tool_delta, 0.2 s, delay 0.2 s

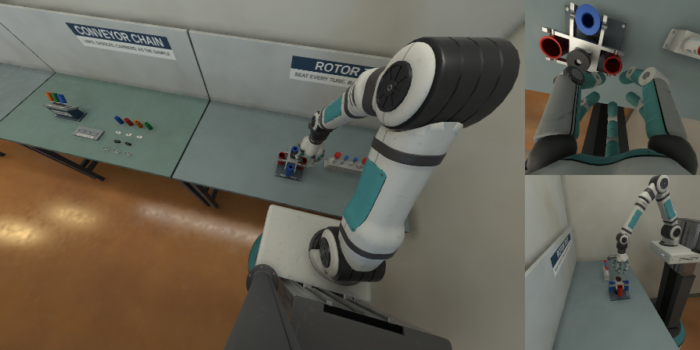R 216 730 435, -1 100 1, 59 1 -81, 46, tips 0 -30 146, 29 -10 147, 19 26 147, -18 25 147, -29 -9 147. Base. Camera 1723, 0 90 43, 100 0 0

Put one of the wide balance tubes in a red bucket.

R592538515499500458498t500502499i499500500m499499500r500500500l500500500 B500500500
